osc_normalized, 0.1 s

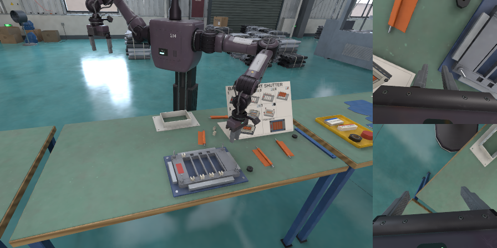R 344 -295 1212, 0 0 -100, 0 100 0, 110. L 338 494 877, 0 0 -100, 91 -42 -1, 29. Base. Camera 1141 597 1449, -76 -35 -54, -44 90 3

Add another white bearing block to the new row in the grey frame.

[-0.002, 0.003, 0.001, 0.000, 0.000, 0.000, -1.00, -0.001, 0.002, -0.001, 0.000, 0.000, 0.000, 0.48, 0.018, -0.170, 0.040]
